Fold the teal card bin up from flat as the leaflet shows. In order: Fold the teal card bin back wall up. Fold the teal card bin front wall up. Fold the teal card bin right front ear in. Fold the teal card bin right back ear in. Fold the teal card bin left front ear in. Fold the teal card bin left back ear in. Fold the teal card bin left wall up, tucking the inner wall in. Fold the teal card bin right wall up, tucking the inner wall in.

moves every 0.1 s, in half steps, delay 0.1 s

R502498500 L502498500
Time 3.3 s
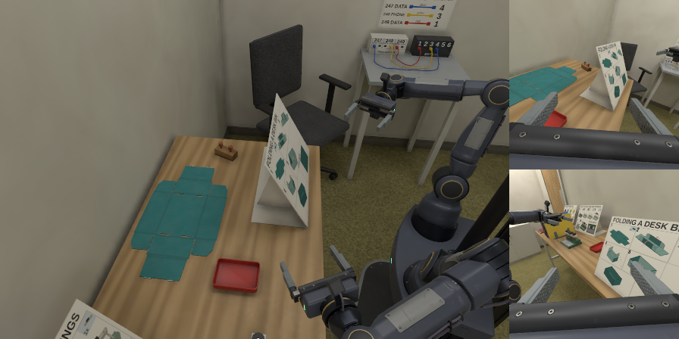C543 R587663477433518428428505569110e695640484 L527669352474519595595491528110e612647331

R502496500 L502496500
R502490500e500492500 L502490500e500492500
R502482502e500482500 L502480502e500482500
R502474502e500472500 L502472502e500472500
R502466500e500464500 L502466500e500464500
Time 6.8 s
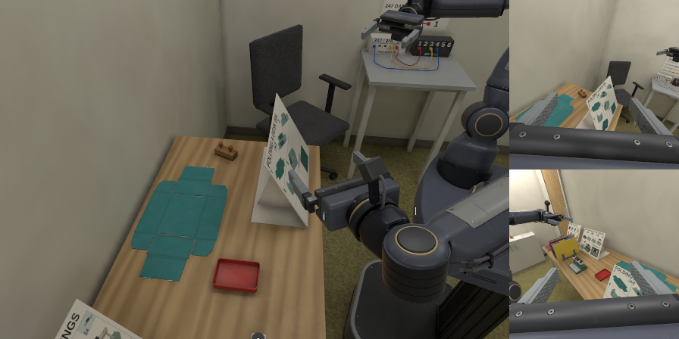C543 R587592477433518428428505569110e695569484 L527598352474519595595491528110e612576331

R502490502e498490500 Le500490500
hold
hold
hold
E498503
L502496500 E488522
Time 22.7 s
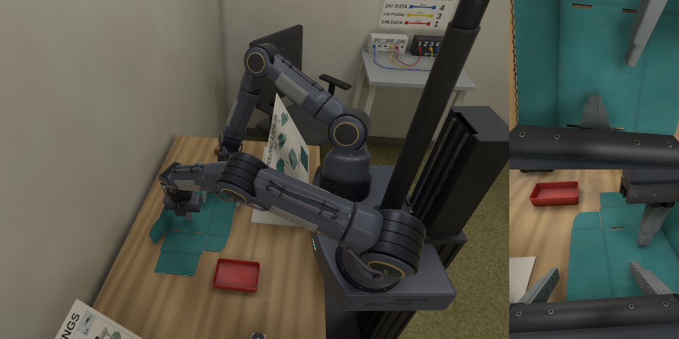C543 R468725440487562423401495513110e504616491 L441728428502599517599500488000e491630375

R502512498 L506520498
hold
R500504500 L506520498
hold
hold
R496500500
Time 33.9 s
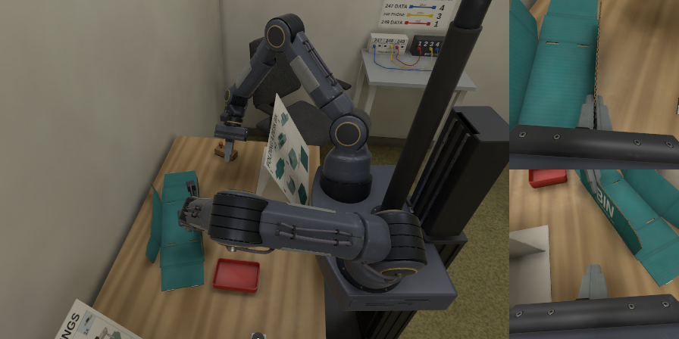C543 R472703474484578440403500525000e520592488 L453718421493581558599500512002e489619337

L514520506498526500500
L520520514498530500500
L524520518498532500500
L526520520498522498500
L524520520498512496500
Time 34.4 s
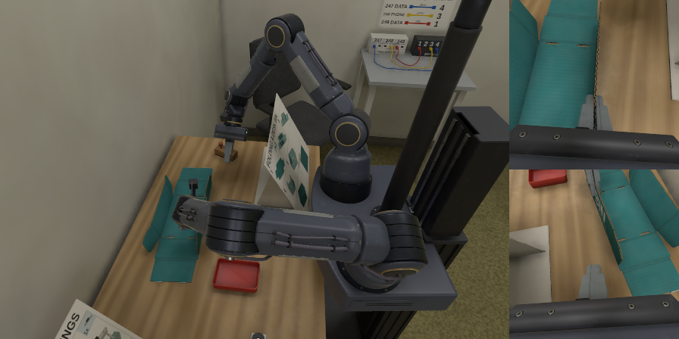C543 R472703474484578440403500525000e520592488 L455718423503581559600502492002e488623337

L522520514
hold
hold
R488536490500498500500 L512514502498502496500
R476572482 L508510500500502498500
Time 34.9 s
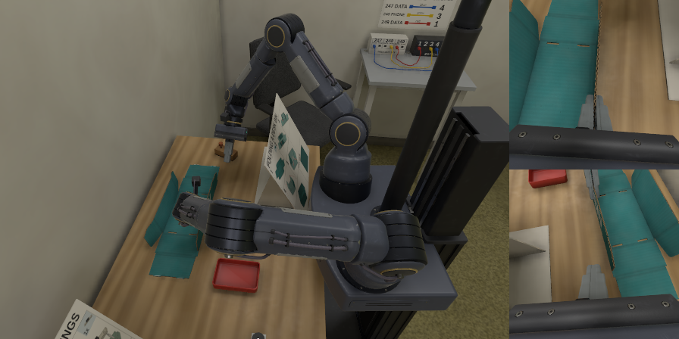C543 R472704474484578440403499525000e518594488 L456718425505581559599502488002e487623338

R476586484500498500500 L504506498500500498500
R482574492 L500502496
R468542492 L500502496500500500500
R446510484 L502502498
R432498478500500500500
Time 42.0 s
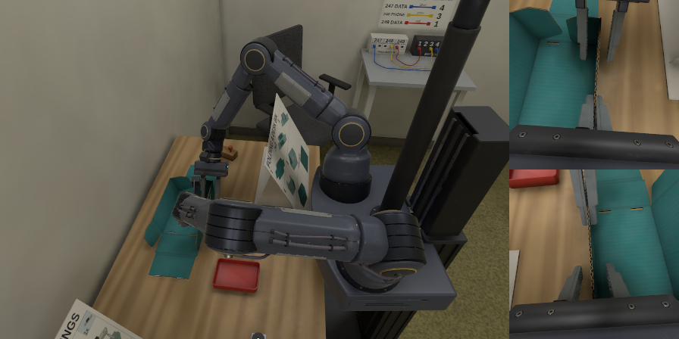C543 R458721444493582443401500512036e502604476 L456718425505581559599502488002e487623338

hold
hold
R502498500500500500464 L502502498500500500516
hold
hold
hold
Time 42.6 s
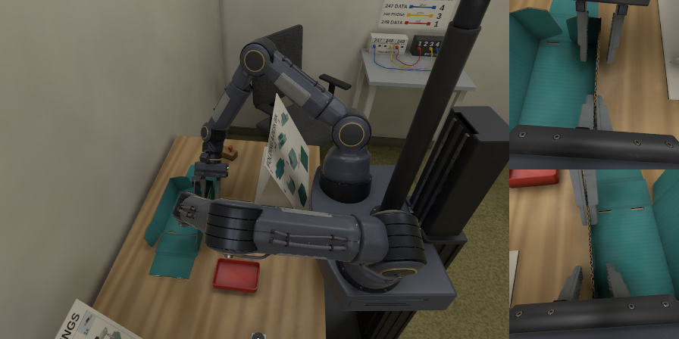C543 R458721444493582443401500512036e502605476 L456718425505581559599503488002e487623338

hold
hold
R504500498
hold
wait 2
L502494496
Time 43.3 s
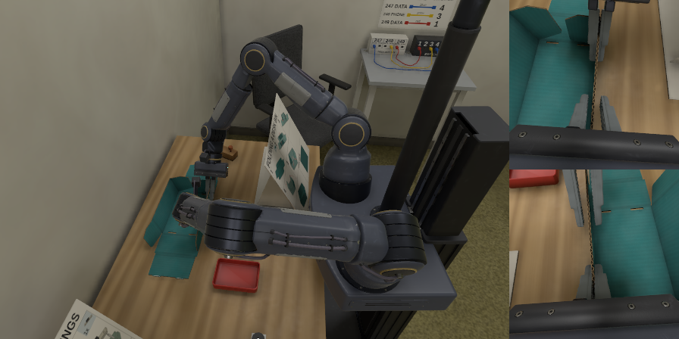C543 R458721444492582443401499512002e502605476 L456719425505581559599502488018e487624338

L502488492
L502470478
L502448456502500500500
L510444436506502498500
L526462426512504496500e524494406
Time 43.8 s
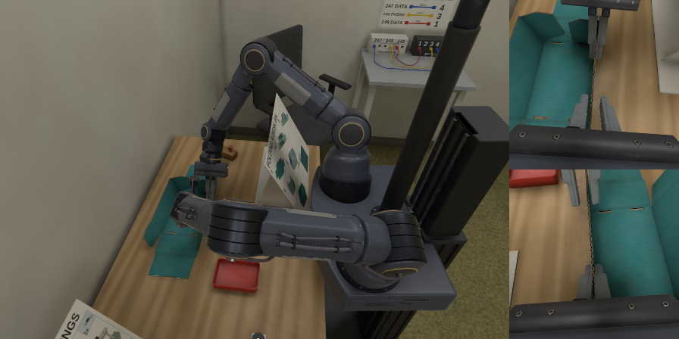C543 R458721444492581443401499512002e502605476 L457710416506580560599502488018e491617329

L530490420514504496500e522522398
L526514418514506496500
L518538428516506494500
L508560444516506494500
L502556462512504496500
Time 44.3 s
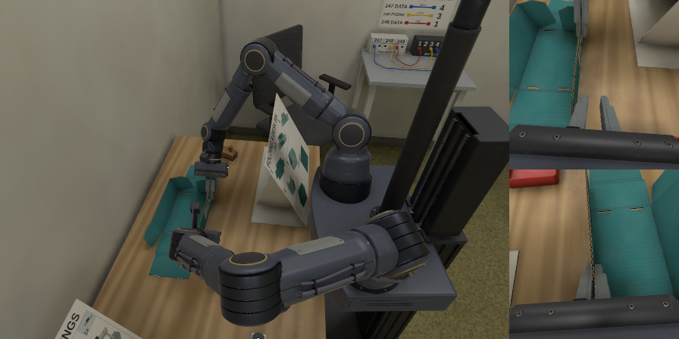C543 R458721444492582443401499512002e502605476 L462716397512570570599500483018e495629306

L500528484
hold
hold
hold
L490506500500500500482
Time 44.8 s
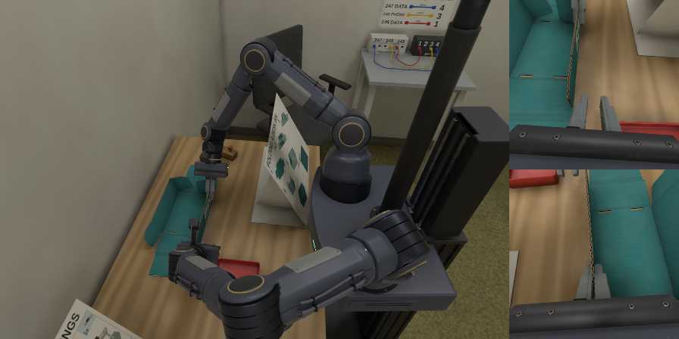C543 R458721444492582443401499512002e502605476 L462719395513569571598500483018e496633304

L476514502
L458510514
L446500528
L440496538
L440498542
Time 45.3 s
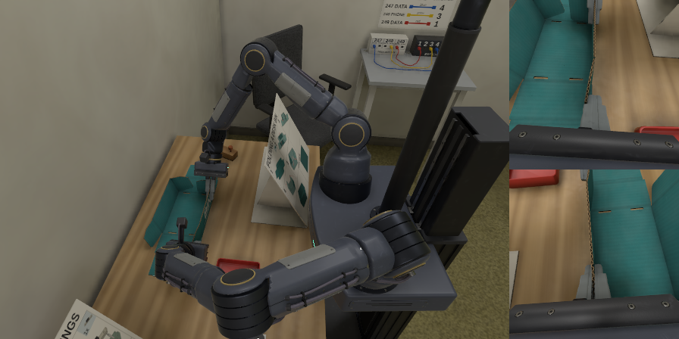C543 R458721444492582443401499513002e502605476 L450721400513569571598499482000e491639313

L454498556
L472498568e478524560
L496500568
L514500562
L530502548
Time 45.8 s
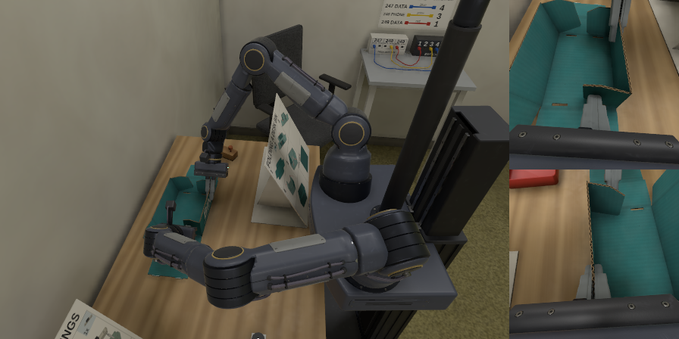C543 R458721444492582443401499513002e502604476 L444721416513569571598499482000e486642326

L538502536
L532502520
L520500506
L480502478
L448504456
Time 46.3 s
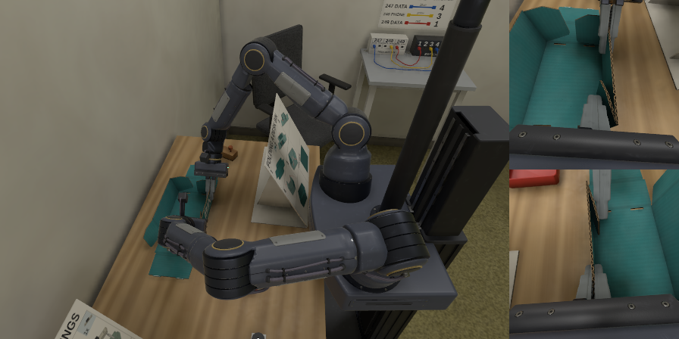C543 R458721444492582443401499512002e502604476 L448722420513569571598500483000e486641327

L456502462
hold
L502498500
hold
hold
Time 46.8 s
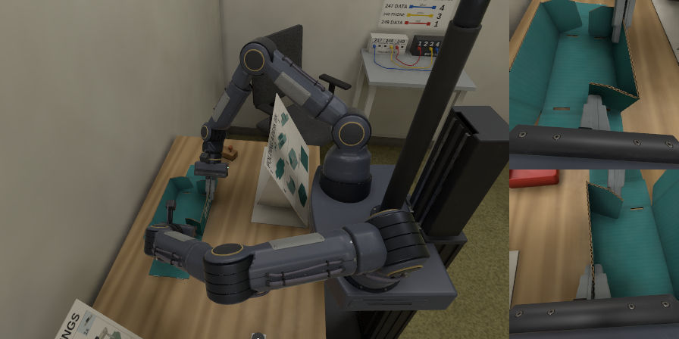C543 R458721444492582443401499512002e502604476 L443722415513569571598500483000e486644327

L484494462504488502500
L464490426506478502500
L444494410508472502500e518518436
L432500424508472502500
L418506446508472500500
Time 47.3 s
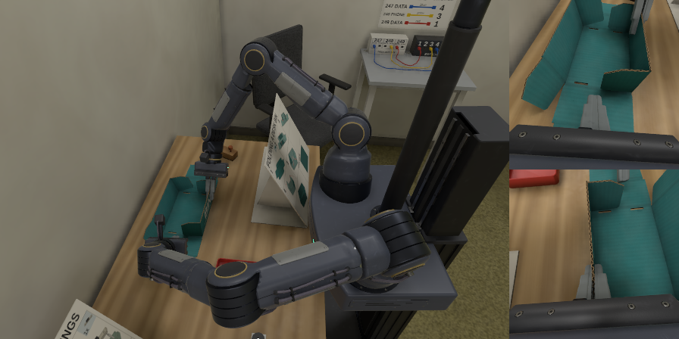C543 R458721444492582443401499512002e502605476 L431722399498565576600501501000e489646315

L404508470508472502500
L398510494508472502500
L402510512508472502500
L428510542508470502500
L464510560508472502500
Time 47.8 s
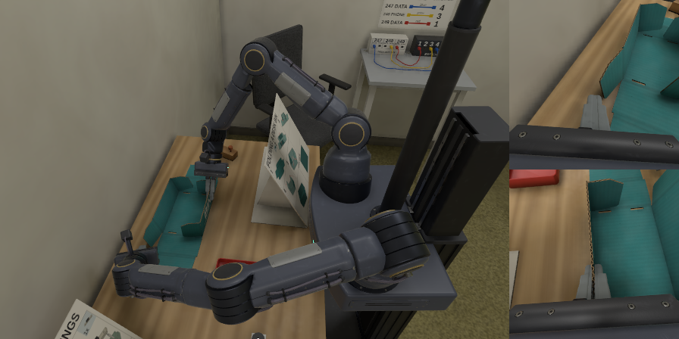C543 R458721444492582443401499512002e502604476 L407725399478559578596501527000e486657327

L518504532504482502500
L564500490
L586496478
L590498496500502502500e522480434
L586498514500514504500e518494456
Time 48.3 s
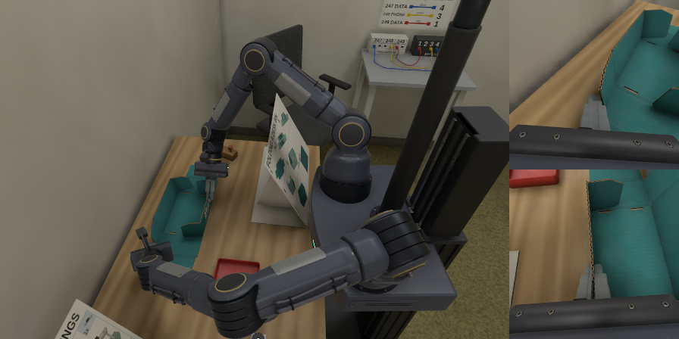C543 R458721444492582443401499512002e502605476 L418725401471558577594501534000e489653316

L580498526500524508500
L564502552498532510500
L544502576498534510500
L520500584498536510500
L496500578498534510500
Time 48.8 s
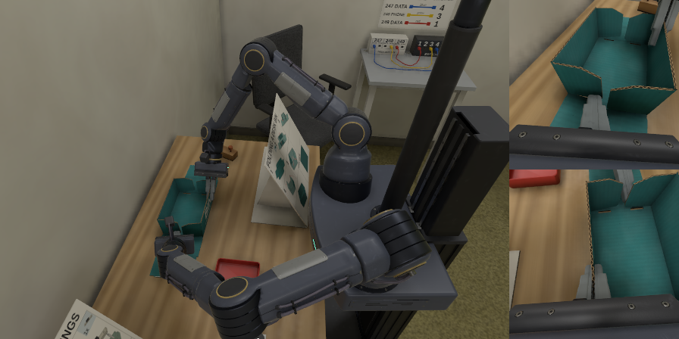C543 R458721444493582443401500512002e502605476 L434726413486557581599509511000e490653314

L476498560500528508500
L466498544500520506500
L468498526500510504500
L482496508500504502500
L512488466
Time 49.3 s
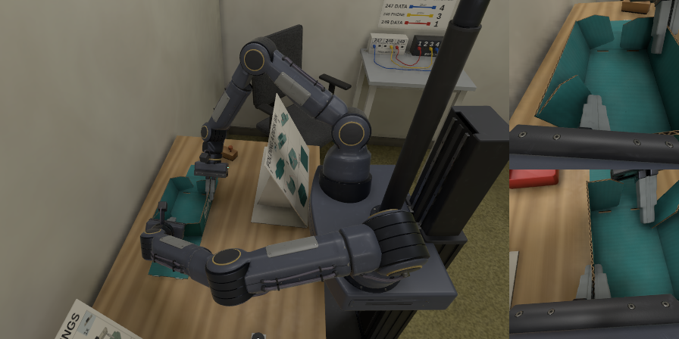C543 R458721444492582443401499513002e502604476 L428726426499557582599515491000e485659335

L536476426e516474406
L534470402
L520470408
L508480444
L504492478
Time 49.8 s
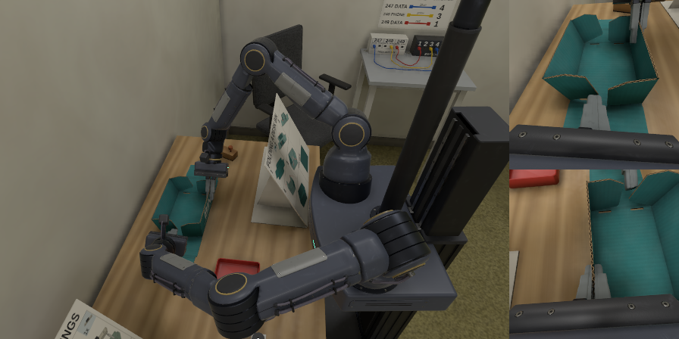C543 R458721444492582443401499512002e502605476 L433720406498557582598515492000e490652314

hold
hold
hold
hold
L492448490488494510540
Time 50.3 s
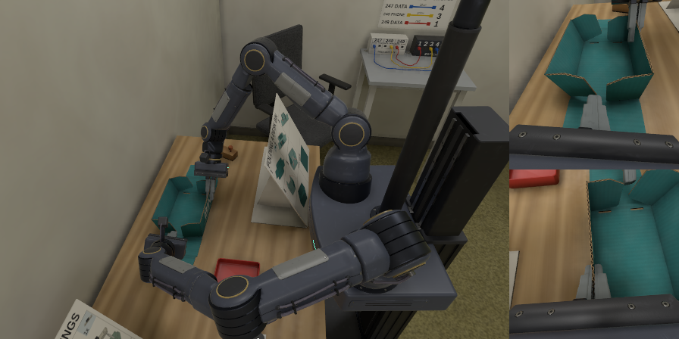C543 R458721444492582443401499512002e502605476 L433720406499557582599515492000e490652314

L480404490476490520540
L460412524478494522540
L444454568484500518540
L440502592488504516540
L450536596488504516527
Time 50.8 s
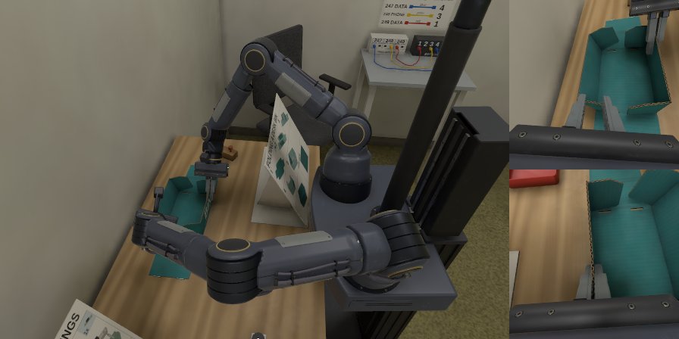C543 R458721444493582443401500512002e502605476 L422705417485568572595530491039e486635329

L478560566492502510500e484554576
L502560536
L528538506
L548512496
L548498492
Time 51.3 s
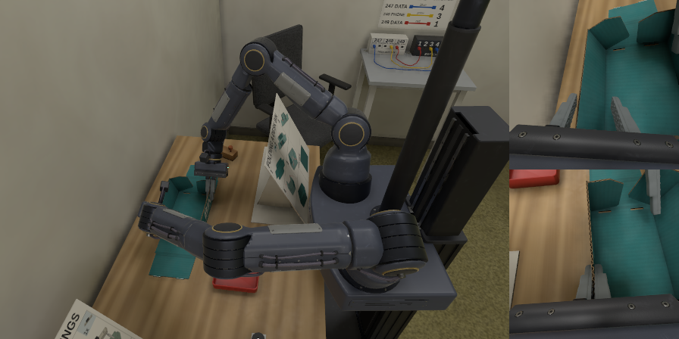C543 R458721444493582443401500512002e502604476 L422716427483570570593534489052e484642338

L538492492
R498500500 L514466482
R494500502500498500500 L494438468498500502500
R490500502 L492444448486512512500
R490500502500496500500 L500468434470526522500
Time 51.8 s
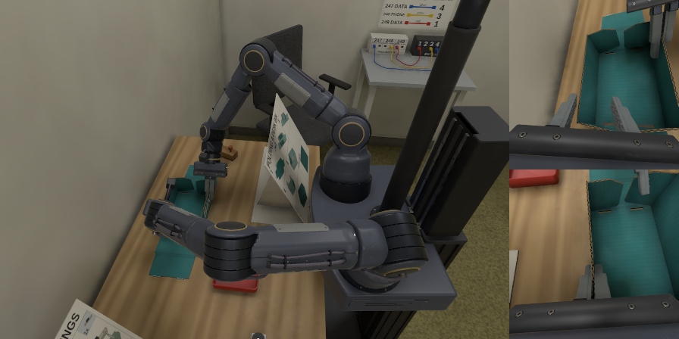C543 R457721444493582443401500511002e501605475 L427706419482572567592537485052e487629330

R486500504500494500500 L500480428464532526500
R484500506500494500500 L498482426462534528500e516454492
R480500506500494502500 L498492426462532526500e514464492
R476500506500492502500 L498502426462528526500
R474500506500490500500 L500512430462528526500
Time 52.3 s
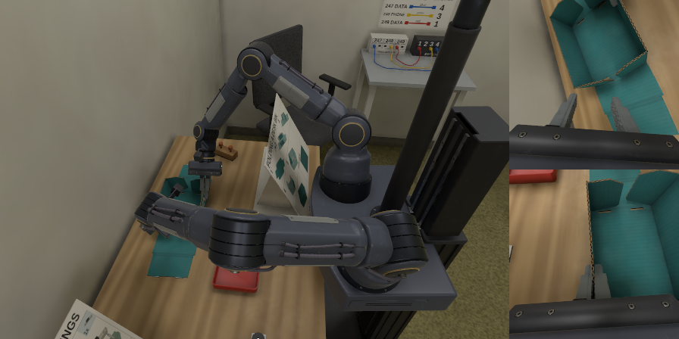C543 R453721446496582442400499506002e500607474 L426703402480586548573546449052e490619328

R474500506500492500500 L500520432462528524500
R474500506500492500500 L502524432460528524500
R476500506500492500500 L504526432460528524500
R478500506500492500500 L504528434460530524500
R480500506500494500500 L504532436460532524500
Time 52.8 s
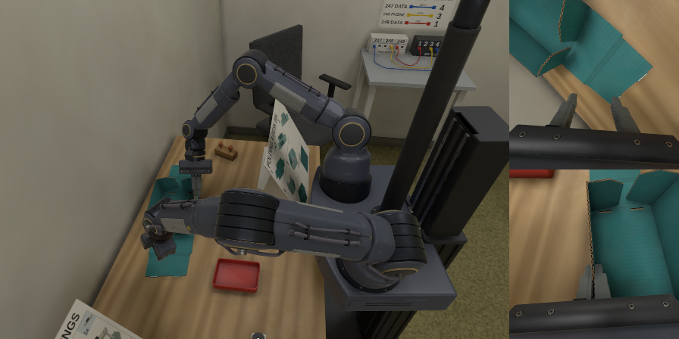C543 R445721448501582442400500497002e496613472 L426711382467592520542533416052e494608332

R484500504500496502500 L504538438458532524500
R488500504500496502500 L504542440460532522500e500488560
R492500502 L504538450464528520500e500496570
R494500500500498500500 L504532456468524518500e502500584
R496500500 L504530462474522514500
